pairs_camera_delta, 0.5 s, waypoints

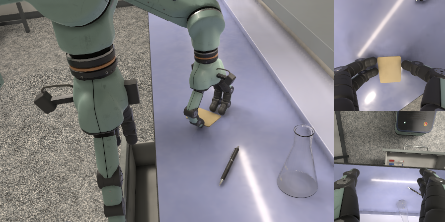R -73 93 548, 11 83 55, -6 -55 84, 152, tips 0 -92 177, 15 90 178, -15 90 178. L 118 15 984, 11 83 55, -66 47 -58, 58, tips 0 41 165, 15 -39 167, -15 -39 167. Camera 578, -11 -83 -55

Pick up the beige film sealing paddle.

R: position x=+0 y=+0 z=+0 | L: position x=+1 y=+7 z=+5 rotation rx=+0.2 ry=-0.1 rz=-0.1 grip=-23 thumb thumb_x=+0 thumb_y=-4 thumb_z=-1 index index_x=+0 index_y=+5 index_z=-4 middle middle_x=+0 middle_y=+5 middle_z=-5
